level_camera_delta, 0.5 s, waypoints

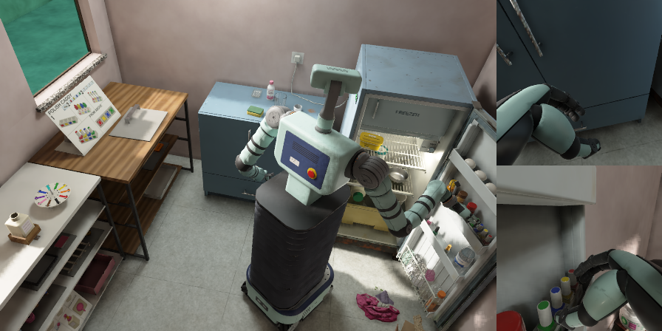R 1042 1229 1042, 78 63 0, 13 -17 -98, 52, tips 13 7 105, 20 72 105, 6 72 105. L 182 1573 1600, 47 88 0, 7 -4 -100, 37, tips 13 -14 104, 17 -64 105, 4 -64 105. Base. Camera 2125, 2 67 74, 100 -3 0

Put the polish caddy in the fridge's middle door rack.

R394491486500500500499t500501500i500500500m500501500 L500500500500500500499t500500500i500500500m500501500
